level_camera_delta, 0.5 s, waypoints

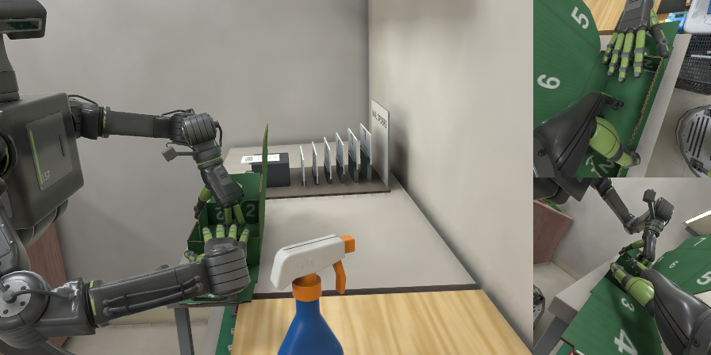R -127 460 848, -9 86 51, -8 -51 86, 48, tips 69 88 86, 34 146 93, 5 156 99, -23 148 93, -48 126 80. L -146 418 1017, -27 94 19, -75 -33 58, 93, tips 15 7 123, 24 -101 126, 6 -101 124, -10 -40 66, -21 -39 60. Base. Camera 1272, -2 29 96, 100 7 0

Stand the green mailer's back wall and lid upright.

R498515498496499494499t500499500i500500500m500501499r500500499l501494508 L498518502502501506503t497498500i500496499m503474495r500500501l501500500 B500500500
